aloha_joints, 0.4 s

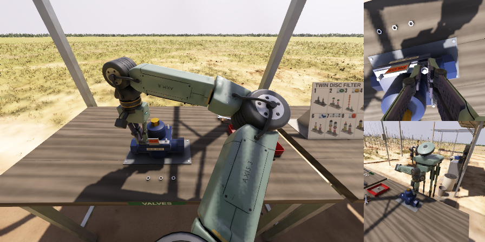R joints 41 116 -68 111 -60 100 -89, 596 150 136, 4 -3 -100, 22 97 -2, 11. Torso joints 558. Base. Camera 244 -1 465, 81 -1 -58, -1 -100 0
[0.712, 2.028, -1.184, 1.945, -1.040, 1.746, -1.554, 0.10, 0.558, 0.000, 0.000, 0.000]

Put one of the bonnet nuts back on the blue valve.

[0.710, 2.023, -1.181, 1.946, -1.044, 1.752, -1.543, 0.18, 0.558, 0.000, 0.000, 0.000]
